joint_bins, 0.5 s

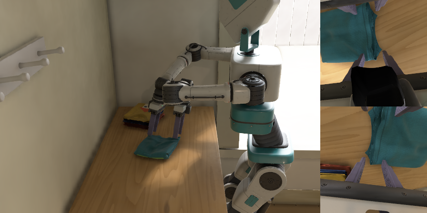R joints 93 11 -110 82 -94 59 80, 534 9 40, 22 14 -97, 10 98 16, 51. L joints 89 11 -104 104 -103 84 -91, 398 20 42, 16 13 -98, -10 -98 -14, 56. Torso joints 334. Base. Camera 81 1556 887, 23 -89 -40, -97 -24 -4

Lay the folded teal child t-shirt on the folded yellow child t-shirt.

122 126 125 125 124 124 129 101 123 127 123 124 122 123 127 112 128 128 128 128
